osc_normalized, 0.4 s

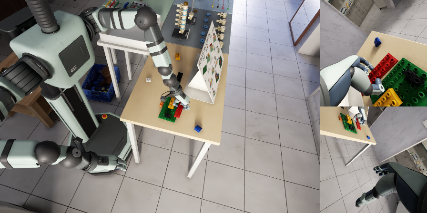R 453 -292 151, 0 0 -100, 82 57 0, 81, tips 13 -10 103, 18 89 104, 3 90 105, -11 90 102. L 580 167 42, -10 1 -99, -99 -7 10, 17, tips 14 -18 91, 14 -58 91, 5 -38 52, -8 -36 47. Base. Camera 708 -436 908, -22 53 -82, 91 42 3

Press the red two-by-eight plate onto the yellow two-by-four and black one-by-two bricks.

[0.000, 0.000, 0.000, 0.000, 0.000, 0.000, -1.00, 0.000, 0.000, 0.000, 0.000, 0.000, 0.000, 0.000, 0.000, 0.000, 0.000, 0.000, 0.000, -0.019, -0.001, 0.017, 0.000, 0.000, 0.000, 0.96, 0.000, 0.000, 0.000, 0.000, 0.000, 0.000, 0.000, 0.000, 0.000, 0.000, 0.000, 0.000, 0.000, 0.000, 0.000]
